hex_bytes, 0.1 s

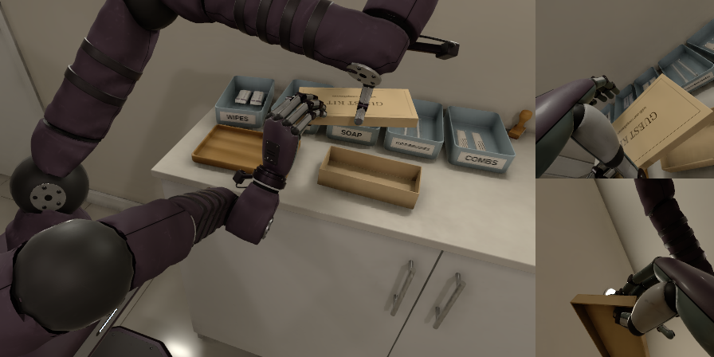R 92 322 621, 68 -25 69, -27 -96 -8, 0, tips 15 34 139, 22 47 140, 4 46 140, -12 45 136, -27 46 121. L 179 294 622, -9 97 23, -18 21 -96, 114, tips 15 45 124, 21 -129 128, 4 -129 127, -13 -129 123, -30 -125 109. Camera 516, 1 63 78, 100 -2 0

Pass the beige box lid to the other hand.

800800800800800800FFF80080080080080080080080080080080080080080080080481587D82083C7EF00080080080080082781B80082381C80082481C80B839826
